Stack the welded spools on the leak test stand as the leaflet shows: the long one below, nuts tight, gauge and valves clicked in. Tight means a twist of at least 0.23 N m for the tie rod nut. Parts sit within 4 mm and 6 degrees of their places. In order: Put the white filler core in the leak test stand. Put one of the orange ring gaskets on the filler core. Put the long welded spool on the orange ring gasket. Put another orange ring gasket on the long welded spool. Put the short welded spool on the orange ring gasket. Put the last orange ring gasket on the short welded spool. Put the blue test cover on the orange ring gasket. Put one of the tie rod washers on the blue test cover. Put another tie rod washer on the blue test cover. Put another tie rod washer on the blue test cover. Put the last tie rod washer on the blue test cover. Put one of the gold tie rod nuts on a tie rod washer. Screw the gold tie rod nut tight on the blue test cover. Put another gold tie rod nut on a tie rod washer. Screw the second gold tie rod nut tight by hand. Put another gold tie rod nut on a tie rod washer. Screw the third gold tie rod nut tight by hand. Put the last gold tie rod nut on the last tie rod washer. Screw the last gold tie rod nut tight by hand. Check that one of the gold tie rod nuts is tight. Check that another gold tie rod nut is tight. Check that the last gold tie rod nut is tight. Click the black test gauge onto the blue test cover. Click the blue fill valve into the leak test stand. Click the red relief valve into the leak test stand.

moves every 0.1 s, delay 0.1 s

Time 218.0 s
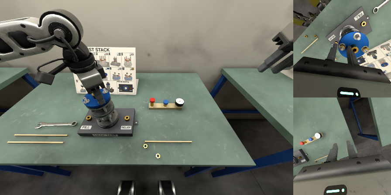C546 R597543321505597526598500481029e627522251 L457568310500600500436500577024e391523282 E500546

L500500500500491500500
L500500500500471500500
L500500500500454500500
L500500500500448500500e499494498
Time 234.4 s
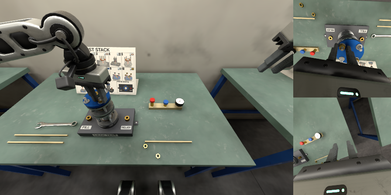C546 R597543321505597526598500481029e627522251 L457569310500600500402500519026e391522282 E500546

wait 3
L500495500
L501488500
L506478499500501500500
L513471498500502500511
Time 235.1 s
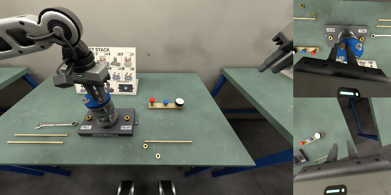C546 R597543321505597526598500481029e628522251 L458565310500600500402500520026e393520283 E500546

L528476496500505500500e523482516
L542489493500508500500e531485522
L547511493500510500500
L545532493500511500500
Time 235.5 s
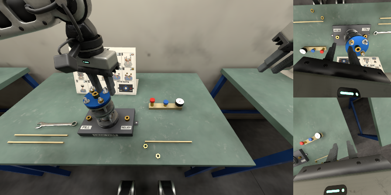C546 R597543321505597526598500481029e627522251 L472558308500600500404500529037e405515292 E500546

L539547494500511500500
L532555495500511499500
L527559496500511499500
L524561496501511499500e524530511
